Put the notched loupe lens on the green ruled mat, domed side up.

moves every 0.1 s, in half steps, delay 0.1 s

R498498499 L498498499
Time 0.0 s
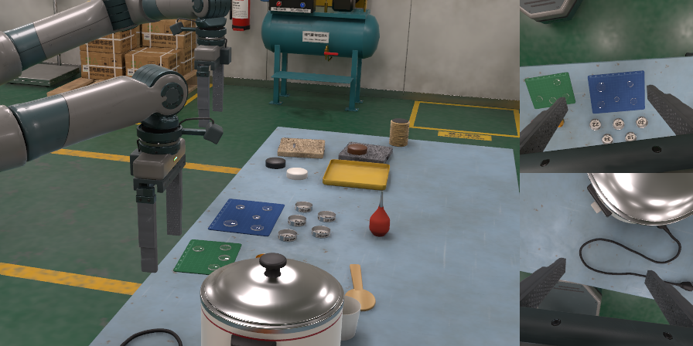C521 R463641529500600500483500402128e392585484 L475627679500600500518500598128e413572738

L499500494501494503500
L501506487501484510500
L505512470502472515500
L511520453501462522500
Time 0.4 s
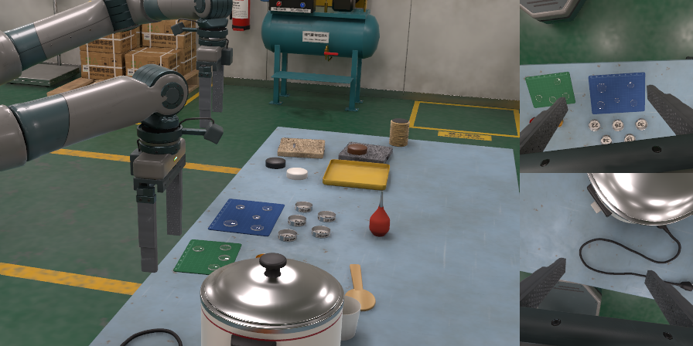C521 R463640529500600500483500402128e392585484 L475628678496600500511500599128e415572735

L515524439501458524500
L517526431498454525500
R496498500 L518528426498454525500
L519528425497454524500
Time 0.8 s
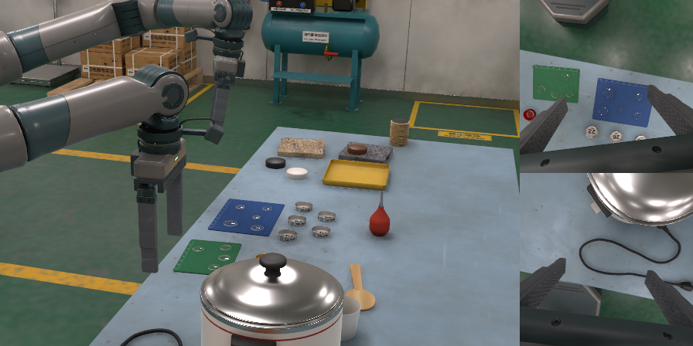C521 R464641529500600500483500402128e392585484 L478633668482598497486500599128e423574723

L521528426494456525500e549522415
L521528426492456524500
L522528427491454522500
L522528427489454521487
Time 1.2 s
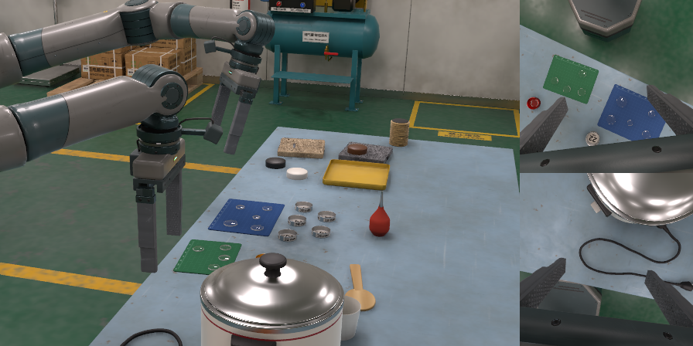C521 R463641529500600500483500402128e392585484 L482637656471595488462500593128e430578711

L522532427486454522500
L522538427486456522489
L521544428485454521500
L521550428483454520490
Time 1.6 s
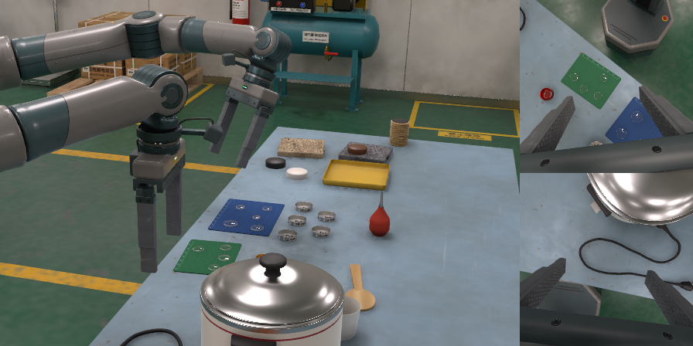C521 R463641529500600500483500402128e392584484 L486643644464589473440500580104e435585703

L523554429482454517500
L523554429480454516489e513556475
L523554429480454516500
L523554429479454515489
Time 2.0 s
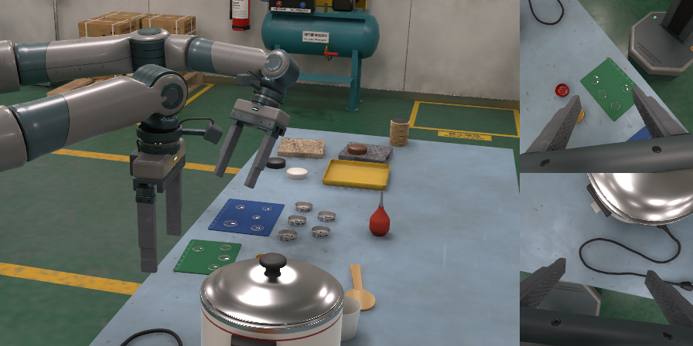C521 R463640529500600500483500402128e392584484 L490652633464582456422500563083e436593700

L523556429477454514500
L523556429476454511489
L524554432475454510500
L522554431476454508495
